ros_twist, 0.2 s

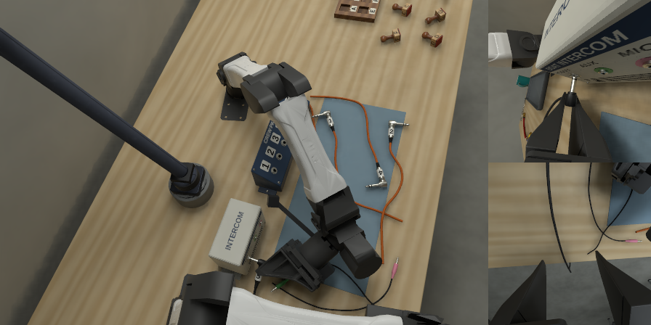R 398 -293 122, 3 4 -100, 3 100 4, 75. L 199 -176 45, -68 -65 -35, 8 41 -91, 12. Camera 319 -324 855, -21 42 -88, 97 17 -16

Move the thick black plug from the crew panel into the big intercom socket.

right_twist: {linear: {x: 0.000, y: 0.000, z: 0.000}, angular: {x: 0.00, y: 0.00, z: 0.00}}
right_gripper: {position: 0.075}
left_twist: {linear: {x: -0.056, y: 0.014, z: 0.002}, angular: {x: -0.01, y: -0.03, z: -0.04}}
left_gripper: {position: 0.002}
